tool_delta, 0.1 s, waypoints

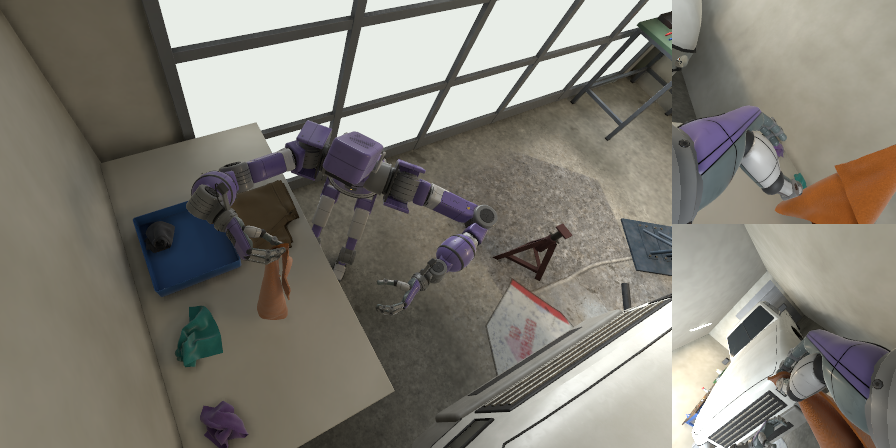R -13 891 400, 98 21 3, 4 -2 -100, 0, tips 15 45 122, 22 60 126, 4 57 125, -13 53 122. L 324 1179 376, -99 8 6, 6 0 100, 67, tips 15 -6 124, 21 -88 126, 4 -88 125, -13 -88 122. Base. Camera 1469, 13 87 47, 99 -15 0

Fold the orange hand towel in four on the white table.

R499500500500500501500t503517493i498484493m501494497r500500500 L500500500500500500499t500500500i500500500m500501500r500501500
